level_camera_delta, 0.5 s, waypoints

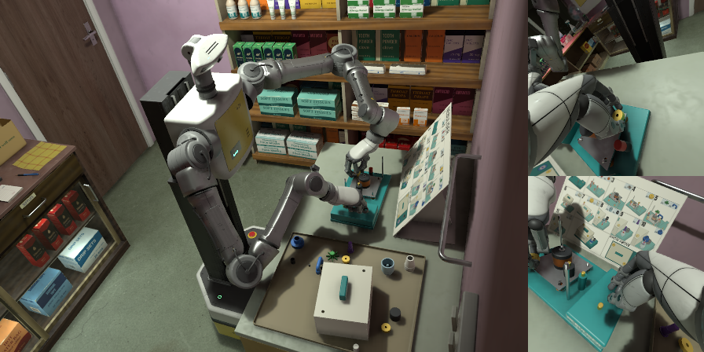R 117 1106 1059, 14 95 26, 98 -9 -19, 5, tips 17 40 134, 26 61 136, 7 61 135, -11 44 71. L 164 1118 1254, -1 100 -1, 93 1 36, 19, tips 16 -34 133, 26 -70 135, 7 -69 135, -11 -44 67. Base. Camera 1168, -12 65 75, 98 18 0

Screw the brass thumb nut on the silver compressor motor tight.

R500514500501500502510t500499500i500499499m501520508r500500500 L500501498500614500484t500495499i499503499m500504499r500499496 B500500500
